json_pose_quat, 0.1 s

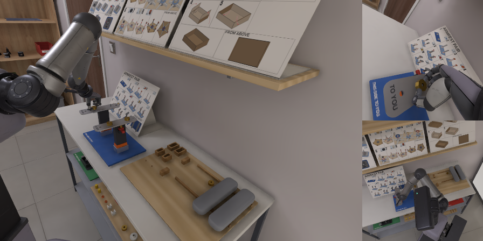R 486 -88 173, 0 1 -100, 98 -20 0, 10, tips 14 23 90, 14 55 91, 5 37 54, -8 34 48. Base. Camera -430 -633 655, 88 9 -47, 13 -99 5
{"arm": {"position": [0.486, -0.088, 0.173], "rotation": [0.004, -0.775, -0.632, -0.004], "gripper": 0.010, "thumb": [0.014, 0.023, 0.090], "index": [0.014, 0.055, 0.091], "middle": [0.005, 0.037, 0.054], "ring": [-0.008, 0.034, 0.048]}, "base": [0.000, 0.000, 0.000]}

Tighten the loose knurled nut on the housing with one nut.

{"arm": {"position": [0.483, -0.087, 0.172], "rotation": [0.000, -0.942, -0.335, -0.002], "gripper": 0.000, "thumb": [0.016, 0.030, 0.087], "index": [0.016, 0.047, 0.088], "middle": [0.005, 0.038, 0.053], "ring": [-0.008, 0.035, 0.048]}}
